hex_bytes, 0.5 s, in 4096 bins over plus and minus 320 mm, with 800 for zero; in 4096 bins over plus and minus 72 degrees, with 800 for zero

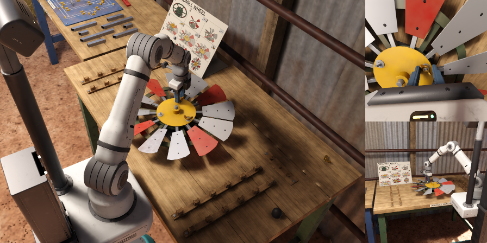R 12 1107 1184, 0 100 0, 54 0 84, 30. Base. Camera 1202, 2 73 68, 100 -2 0

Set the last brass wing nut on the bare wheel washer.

73281A7527C67E66CA85E800800800
